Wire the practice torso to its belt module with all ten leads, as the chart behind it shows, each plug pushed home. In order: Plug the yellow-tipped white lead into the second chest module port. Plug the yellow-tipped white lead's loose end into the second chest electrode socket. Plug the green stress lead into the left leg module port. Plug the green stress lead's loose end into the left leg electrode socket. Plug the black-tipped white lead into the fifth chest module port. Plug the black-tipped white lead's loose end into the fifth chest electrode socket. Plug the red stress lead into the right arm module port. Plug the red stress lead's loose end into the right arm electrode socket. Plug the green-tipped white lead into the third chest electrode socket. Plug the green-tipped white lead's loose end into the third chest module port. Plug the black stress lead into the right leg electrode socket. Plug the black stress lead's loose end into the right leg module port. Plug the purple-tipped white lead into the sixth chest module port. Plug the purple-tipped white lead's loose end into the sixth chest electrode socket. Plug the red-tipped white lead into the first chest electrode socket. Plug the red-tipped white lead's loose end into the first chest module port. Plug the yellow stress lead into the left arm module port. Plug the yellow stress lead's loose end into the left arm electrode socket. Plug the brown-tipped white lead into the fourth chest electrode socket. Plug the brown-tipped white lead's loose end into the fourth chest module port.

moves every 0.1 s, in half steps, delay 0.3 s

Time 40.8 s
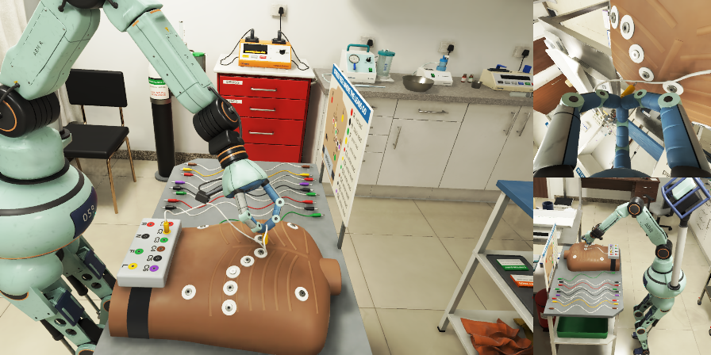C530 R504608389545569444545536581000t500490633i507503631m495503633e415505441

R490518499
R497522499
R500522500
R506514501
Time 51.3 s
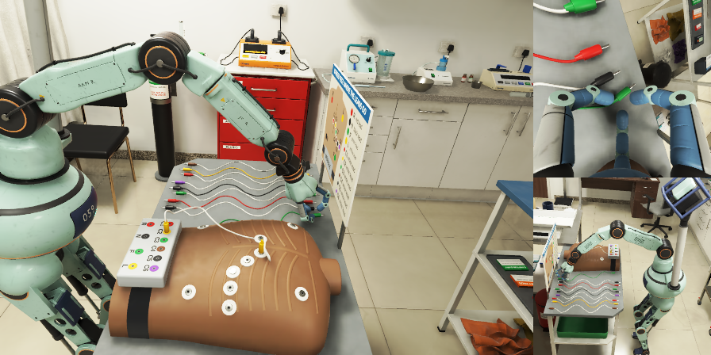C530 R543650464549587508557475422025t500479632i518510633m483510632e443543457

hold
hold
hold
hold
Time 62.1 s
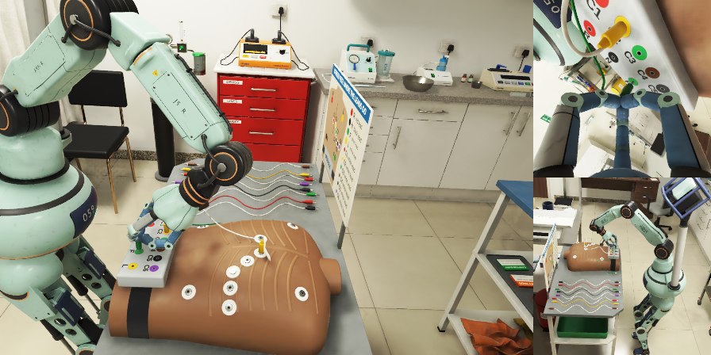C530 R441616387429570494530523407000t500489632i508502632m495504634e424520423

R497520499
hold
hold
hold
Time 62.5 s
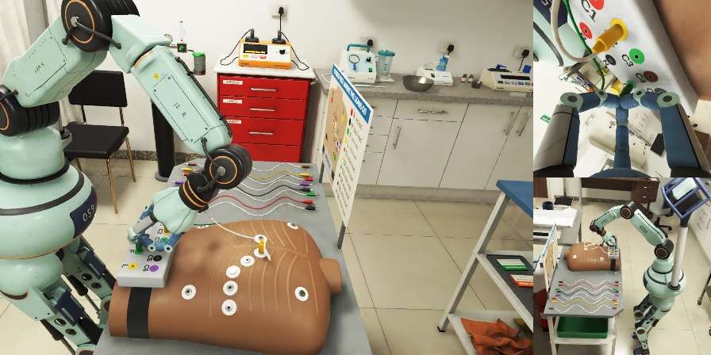C530 R440618387429570494530523407000t500489632i507502631m495503633e425521423

R502506499t500507495i492498494m511494491
R502502499t500501498i499502498m502499496
Rt500493501i508507501m492505499
R502498499500498500500t500491501i511508501m488507499
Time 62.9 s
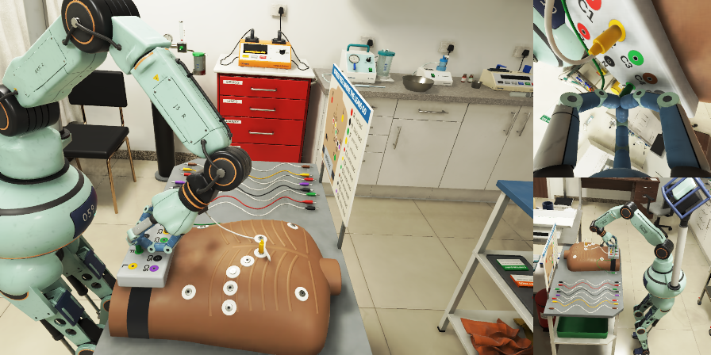C530 R440618387429570494530523407001t500489632i507502631m494503633e425521423

R507480503503494501500t500491501m488507501
R511462507509488499500t500496500i505504501m493504501
R512456516519476500500
R512460523529462501500
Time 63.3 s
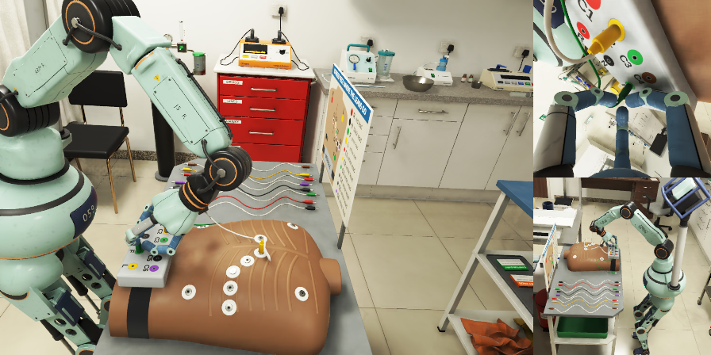C530 R441618387429570494531523408017t500482633i514508632m487508632e425521423

R512470530534456502500
R510480536536454501500
R507490538537454503500
R505496539535454504500
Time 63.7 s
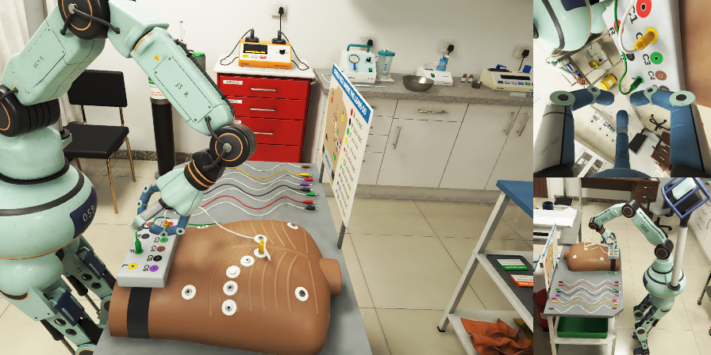C530 R443609390431571490550537422025t500479633i517510632m482510633e422516427

R506500536534454505500
R504502533534454505500
R503506531534454505500
R501506532534454505500
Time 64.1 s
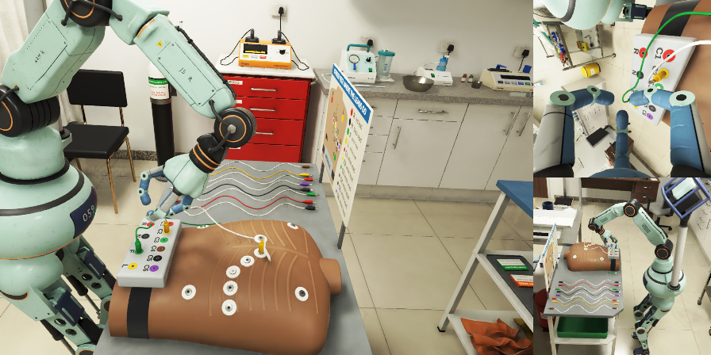C530 R445607399433573485571556457025t500479633i517511632m482510633e421512433

R503508531534454505500
R502510529534454505500
R503510528532454506500
R501510528533454508500
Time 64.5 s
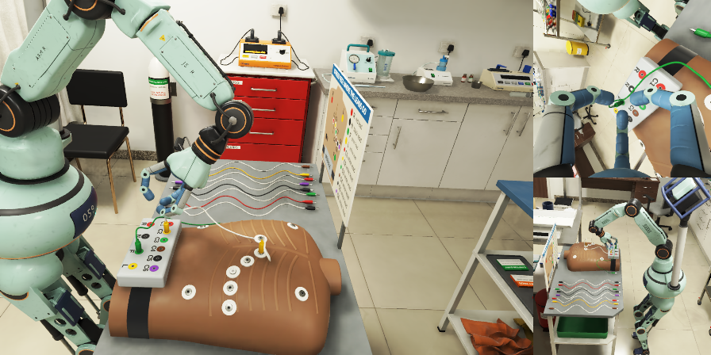C530 R446608406437575480576564500025t500479633i517511632m482510633e419509438

R501512528531454509500
R502512527530452507500
R502512527531452509500
R500512526531452509500
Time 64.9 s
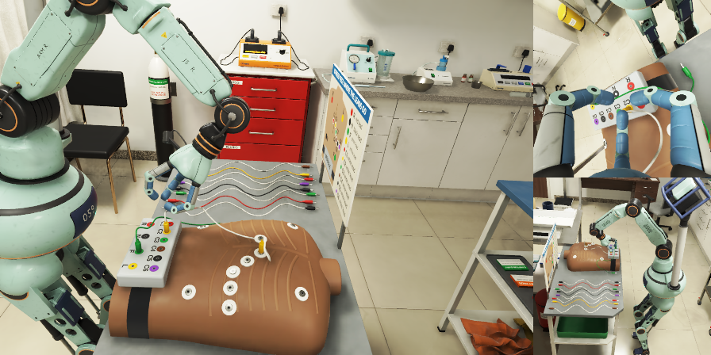C530 R446611412440577477565563542025t500479633i517511632m482510633e418508442

R501514525530452510500
R501516525530452510500
R501516525530452510500
R500516523530452510500
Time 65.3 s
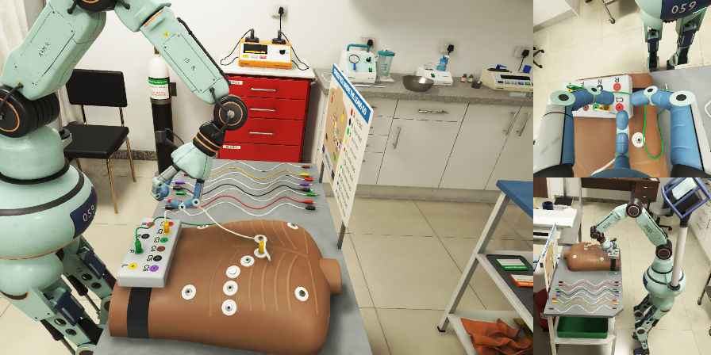C530 R447613418444579474539553575025t500479633i517511632m482511633e418507445

R499518524530450510500
R499520524528450511500
R500520523528450511500
R500522523528452511500
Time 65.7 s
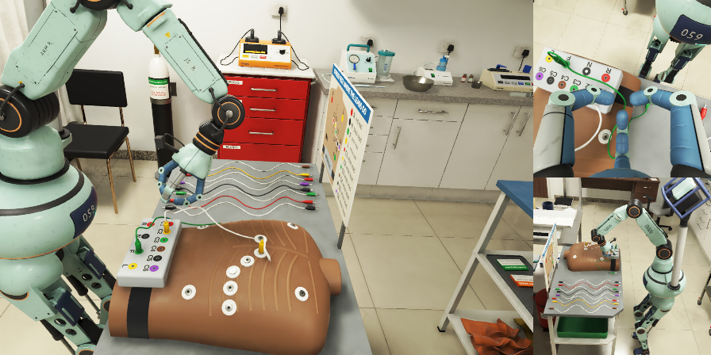C530 R447617423449581471504536593025t500479633i517511632m482511633e418506448

R500524523526450512500
R499526522525450510500
R499528522525450510500
R499528522526450512500
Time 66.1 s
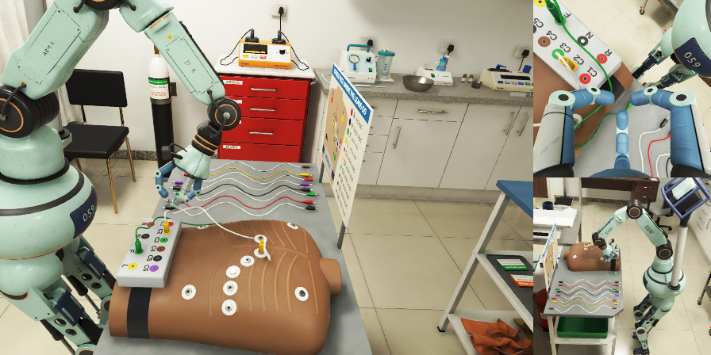C530 R447622428453583469465515593025t500479633i517511632m482511633e418506451

R499532522525450513500
R498536520523450511500
R497542518525450513500
R496548517522454512500
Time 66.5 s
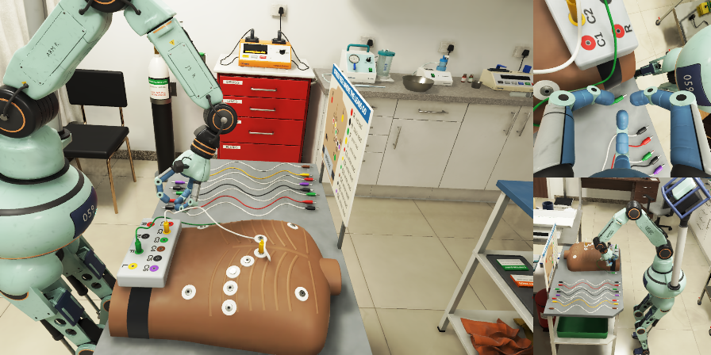C530 R447628433457585468432494573025t500479633i517511632m482511633e419507454

R496552512516468507500
R494552509508484502500
R495542503
R497530499
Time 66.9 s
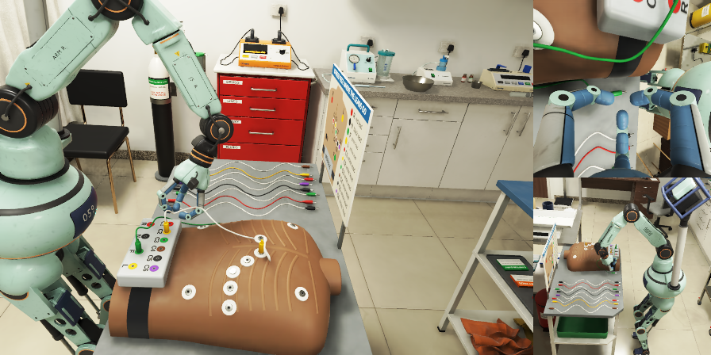C530 R447638437461586467412476542025t500479633i517511632m482511633e423511456

R497516499
R497504499
hold
hold
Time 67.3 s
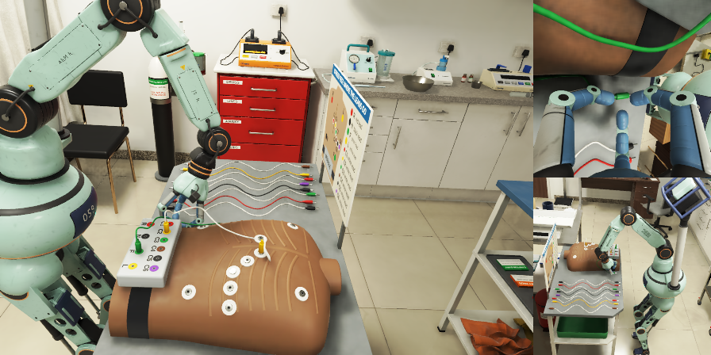C530 R446647438462587467411475538025t500479633i517511632m482511633e428516457

hold
R493504497
R487510494
R485514495
R486514497501498502500
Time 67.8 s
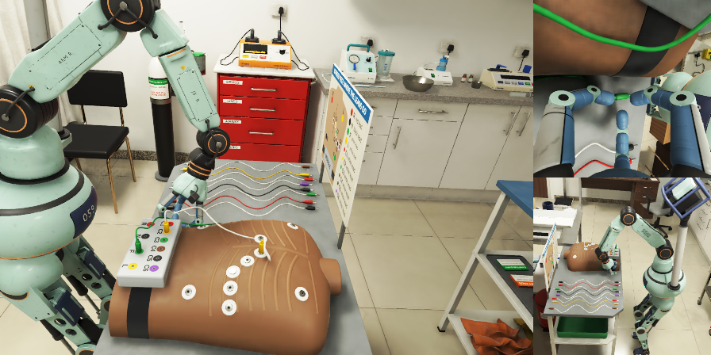C530 R446647438462587467411476538025t500479633i517511632m482511633e428516457

R488516496
R491518496
R496516498
R499512498
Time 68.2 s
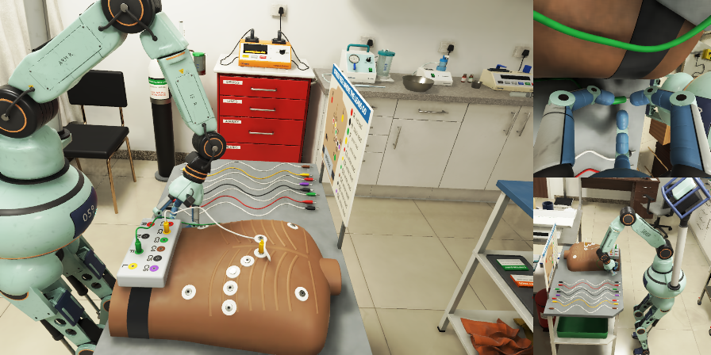C530 R443649437462587467411475537025t500479633i517511632m482511633e428517456

hold
hold
Rt500505500i496497500m504497500
hold
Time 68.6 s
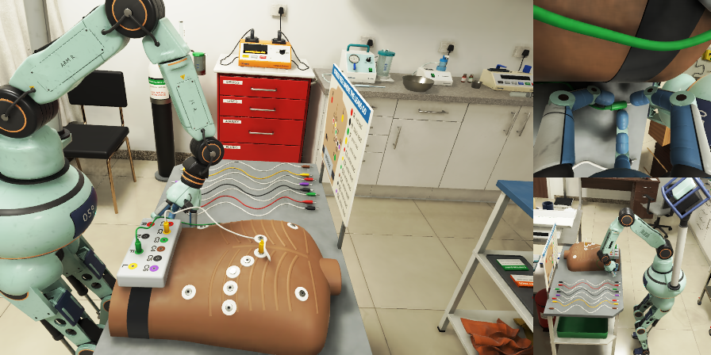C530 R442653436462587467411475537024t500480632i517511632m482511633e430519456

Rm504497500
R500502500t500504500i496498500m504497500
Ri496498501m504497500
Rt500498501m499500500
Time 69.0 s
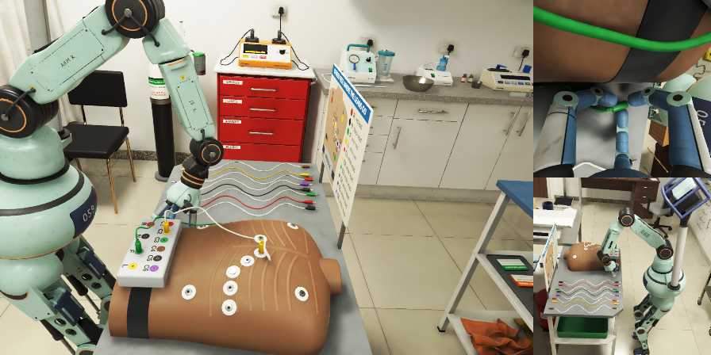C530 R441653436462587467411475537017t500484632i514508632m485509633e430519456

Rt500499500i500499500m501499499
Rt500502499i497498497m503497498
Rt500505497i495497495m507496496
Rt500504498i496498496m505497497
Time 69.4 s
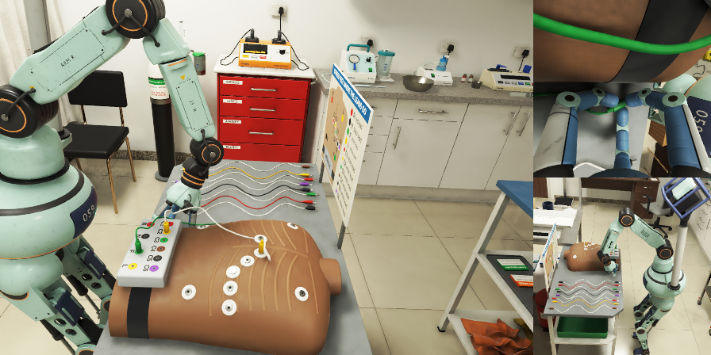C530 R441653436462587467411475537013t500485633i511507634m487508633e430519456

Rm505497497
Ri496499498
hold
R500502500
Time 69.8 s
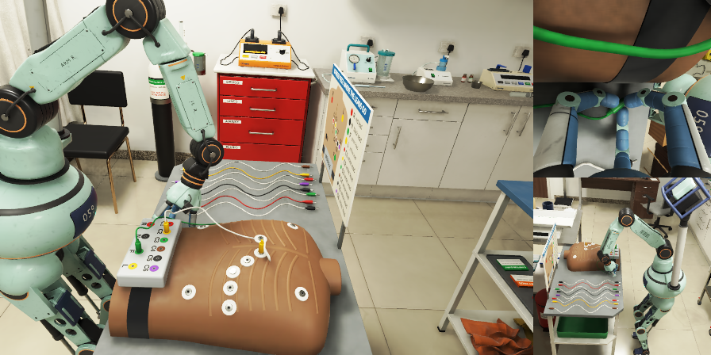C530 R441653436462587467411475537010t500487632i511505632m489507632e430519456

hold
R500498500500496500500
R499494503500488500500i495498497m505496497
R500492504500478500500t500503498
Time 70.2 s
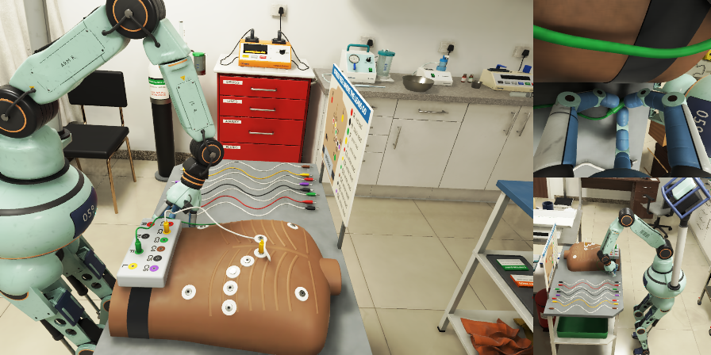C530 R441653436462587467411475537010t500487632i511506632m489507632e430519456

R499494503500470500500
R499496503500466500500
R500496504500464500500
R500500504500464500500
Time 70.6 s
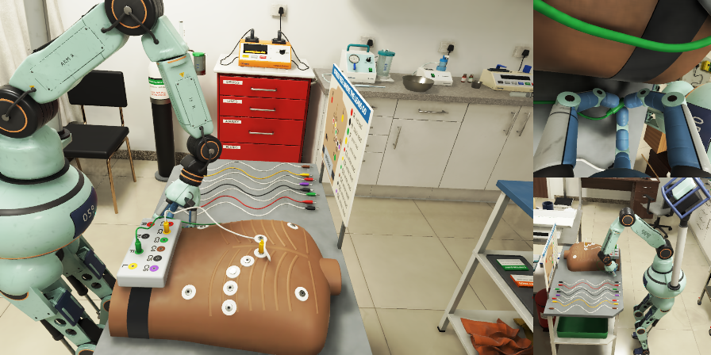C530 R442652436466587463407475526009t500487632i510505632m489507632e429518457

R498502504500468500500
R499502503500474500500
R501504502500482500500
R501504502500490500500
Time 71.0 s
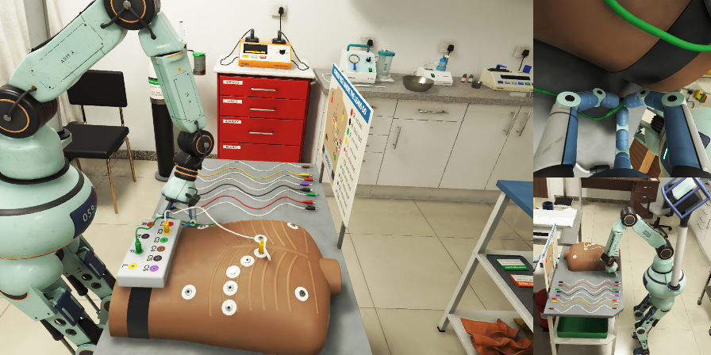C530 R442652437477587456403475500009t500487632i510505632m489507632e427516461

hold
hold
Rt500502499i497499498m503497498
Rt500501499i499500499m501499499
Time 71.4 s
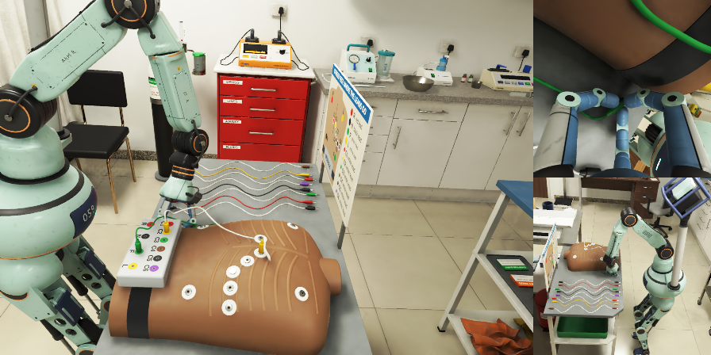C530 R442652437482587453404474489009t500487632i510505632m489507632e427515463

Rt500499500i501501500m499501500
Rt500497500i503502500m497502500
Rt500495500i505503500m495502500
Rt500494500i506504500m494503500
Ri505503501m496502500
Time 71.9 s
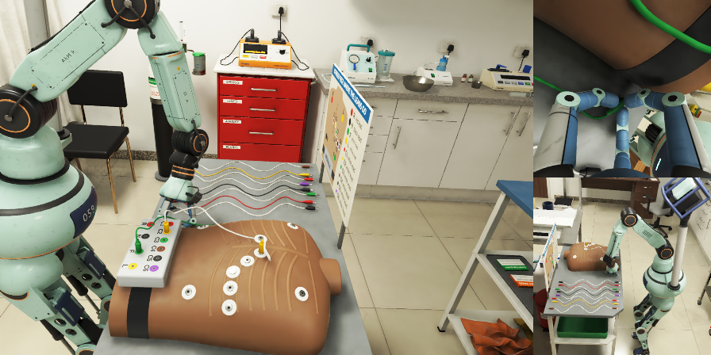C530 R442652437482587453404475489011t500486632i511506632m488508633e427515463

hold
R500498500t500500501
R500498500500502500500
R499498498500506500500
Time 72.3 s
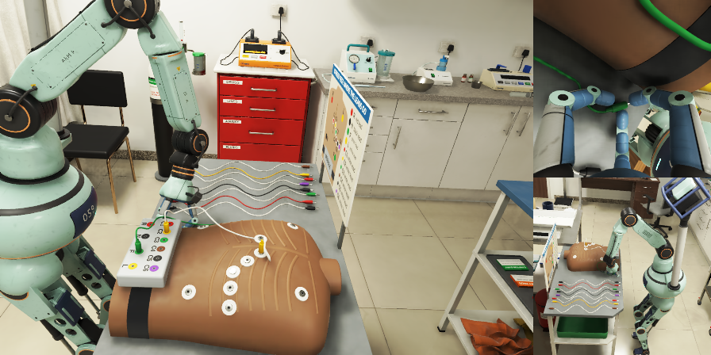C530 R442652437482587453404475489024t500480632i517510632m483510633e427515463

R500494500500512500500
R502488499500520500500
R502486499500528500500
R500486500500532500500
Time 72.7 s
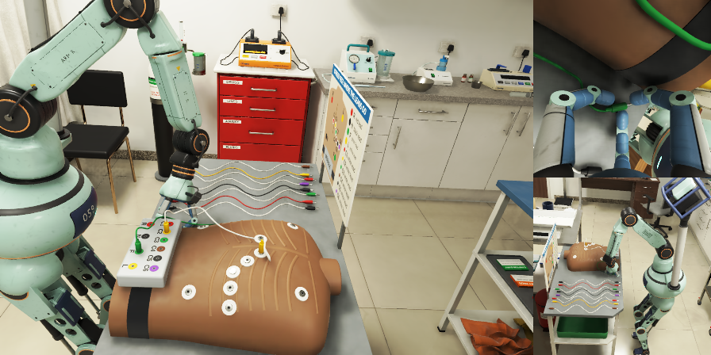C530 R442652437481587454404475492024t500480633i518510633m482510633e426515462

R501490502500520500500
hold
hold
hold
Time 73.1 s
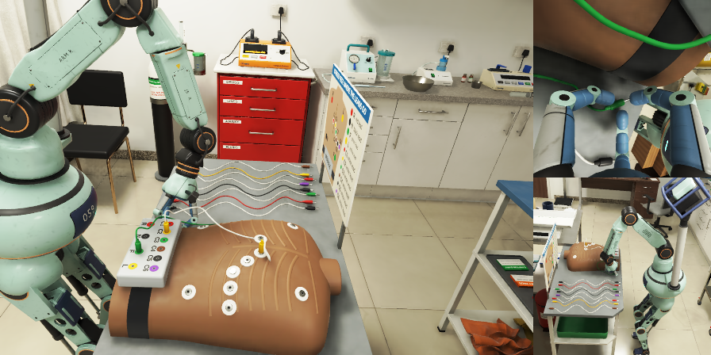C530 R442649437472587459404475512024t500480633i518510633m482510633e426514460

R504498502500514500500
R509496506498528501500
R510496508498532501500
R510496508500532500500
R509496506500532500500
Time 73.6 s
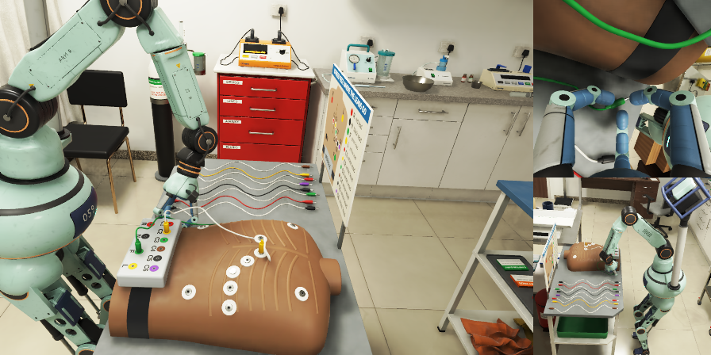C530 R442648438470587460405475516024t500480633i518510633m482510633e426514460

R508496505500530500500
R509496506500526500500
R507496507500522500500
R505498504500514500500
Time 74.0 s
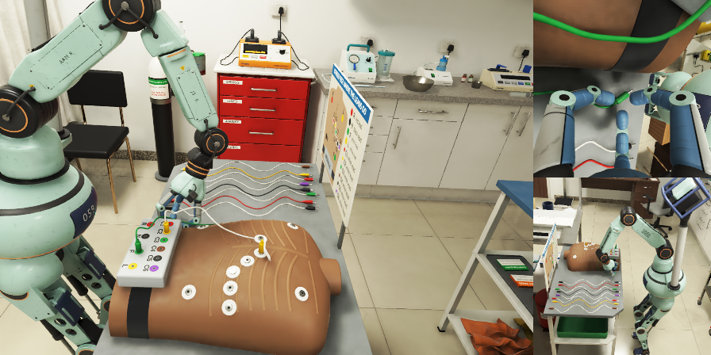C530 R444647440461586468412475539024t500480633i518510633m482510633e428516458

hold
hold
hold
hold
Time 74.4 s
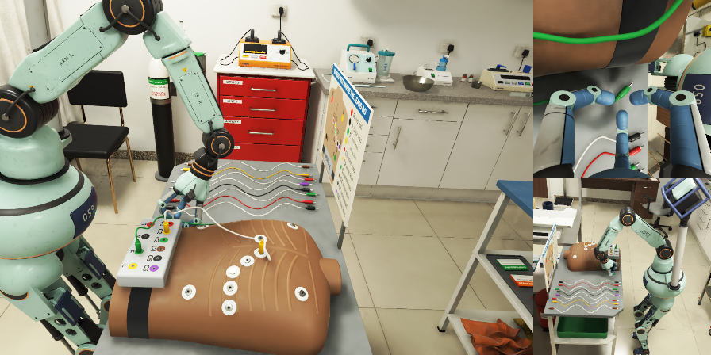C530 R445647441456586474419475553024t500480633i518510633m482510633e429518456

R496508500500494500500
R491518501502488499500
R489522502502488499500
R492522503500492500500
R496518500
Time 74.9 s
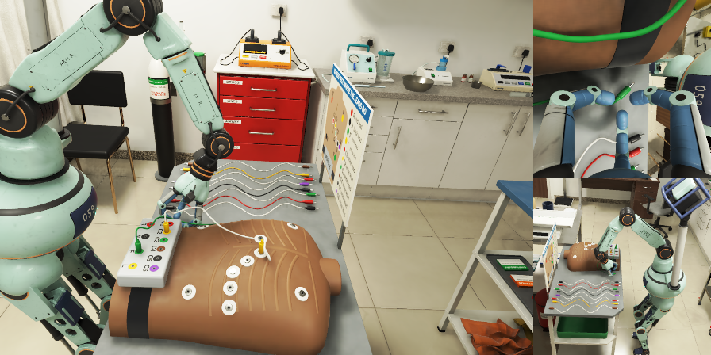C530 R445648441457586474418475551024t500480633i518510633m482510633e429518456

R500514500500498500500
R500508500
hold
Rt500499500
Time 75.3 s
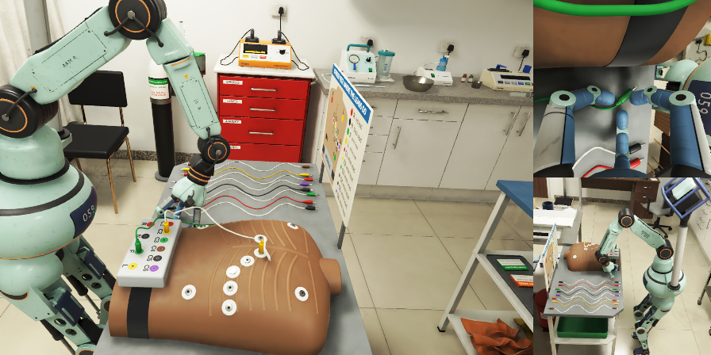C530 R443652441459587472415475546024t500480633i518510633m482510633e431520457

hold
R500502500500500500500t500504500i496498500m504497500
R500504500
Rt500504501i495497500
R498506501t500504501i495497500m504498501
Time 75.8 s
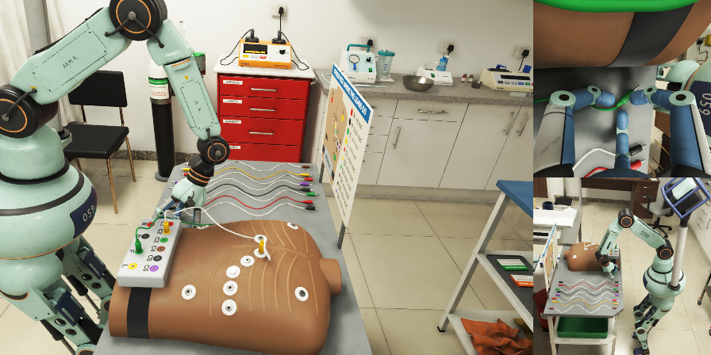C530 R443653441459587471415475546024t500480632i518510633m483510632e431520457

R497506499t500504500i495497500m504498500
R497508499t500504500i499500500m504498500
R500508500t500504500m504497500
Rt500504500i500501501m504497500
